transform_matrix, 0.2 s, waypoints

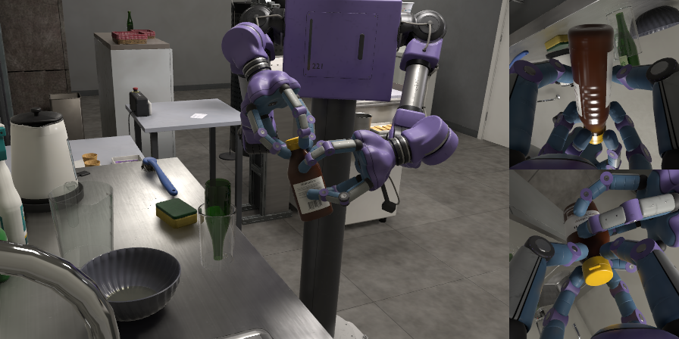R 669 -95 211, 47 50 -73, 60 43 68, 35, tips 0 -25 178, 24 0 179, 0 30 179, -26 0 179. L 686 -62 149, 19 -93 -32, 83 33 -45, 60, tips 0 40 179, 41 -3 178, 1 -40 178, -40 2 178. Camera 1672 -57 522, -93 -12 -34, -13 99 2
right matrix: -0.647 0.600 0.471 0.669 0.756 0.428 0.495 -0.095 0.096 0.676 -0.730 0.211; gripper: 0.035; thumb: 0.000 -0.025 0.178; index: 0.024 0.000 0.179; middle: 0.000 0.030 0.179; ring: -0.026 0.000 0.179
left matrix: -0.523 0.830 0.192 0.686 0.175 0.325 -0.929 -0.062 -0.834 -0.453 -0.315 0.149; gripper: 0.060; thumb: 0.000 0.040 0.179; index: 0.041 -0.003 0.178; middle: 0.001 -0.040 0.178; ring: -0.040 0.002 0.178

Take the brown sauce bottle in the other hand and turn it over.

right matrix: -0.647 0.603 0.467 0.668 0.757 0.430 0.493 -0.096 0.096 0.672 -0.734 0.212; gripper: 0.041; thumb: 0.000 -0.029 0.178; index: 0.028 0.000 0.179; middle: 0.000 0.034 0.179; ring: -0.030 0.000 0.179
left matrix: -0.522 0.830 0.196 0.686 0.177 0.330 -0.927 -0.061 -0.834 -0.449 -0.319 0.149; gripper: 0.046; thumb: 0.000 0.027 0.173; index: 0.023 0.002 0.171; middle: 0.000 -0.021 0.171; ring: -0.024 -0.003 0.172
